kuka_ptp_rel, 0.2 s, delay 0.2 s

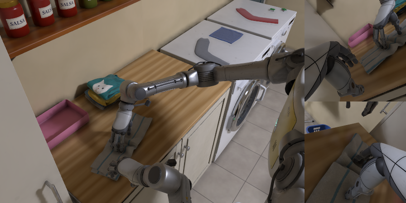R joints 60 21 -52 72 83 -66 -43, 685 31 17, 0 1 -100, -2 100 1, 86, tips 11 4 136, 25 104 137, 6 108 136, -12 106 131. L joints 17 53 -41 133 6 -67 59, 568 230 90, 30 -5 -95, -94 16 -31, 59, tips 13 -13 134, 25 -89 135, 7 -89 135, -12 -89 131. Torso joints 768. Base. Camera 265 660 915, 31 -68 -67, -91 -41 0

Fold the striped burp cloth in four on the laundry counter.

R: PTP_REL {A1 0.28, A2 0.45, A3 0.23, A4 1.07, A5 0.02, A6 -0.46, A7 0.89}
R: GRIP(90.7)
R: SET_thumb({thumb_x -0.1, thumb_y -1.2, thumb_z -0.7})
R: SET_index({index_x 0.0, index_y 0.4, index_z -1.1})
L: PTP_REL {A1 -0.02, A2 0.00, A3 -0.01, A4 0.09, A5 -0.05, A6 -0.07, A7 0.02}
L: GRIP(59.5)
